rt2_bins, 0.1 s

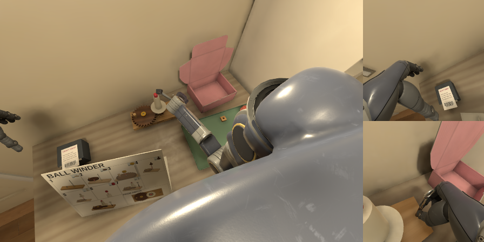R 528 -275 77, 32 14 -94, 44 -90 1, 0, tips 15 36 124, 16 56 125, 6 45 63, -10 43 56, -22 42 51. L 508 289 390, 0 0 -100, -100 0 0, 96, tips 15 12 123, 21 -106 124, 4 -106 125, -13 -107 122, -28 -104 102. Base. Head -33 62. Camera 87 -34 795, 39 -26 -88, -55 -84 0

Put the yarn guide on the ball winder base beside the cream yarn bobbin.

0 129 128 127 128 128 128 255 128 128 128 128 128 128 128 128 128 128 128 128 128 128 128 128 128 128 128 128 128 0 128 128 128 128 128 128 128 128 128 128 128 128 128 128 128 128 128 128 128 128
